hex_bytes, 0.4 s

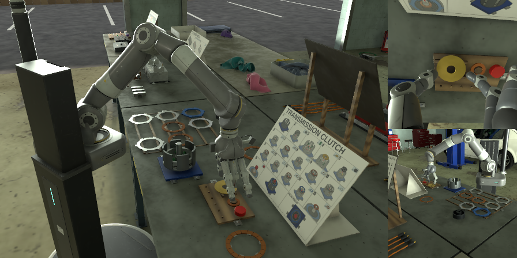R 117 693 980, 0 100 -2, 29 -2 -96, 66, tips 0 -46 176, 30 125 157, 0 44 178, -30 125 157. Base. Camera 1601, 0 45 89, 100 0 0

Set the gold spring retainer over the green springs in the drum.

80080084F800800800917800800800800800800800800800800800800800800800
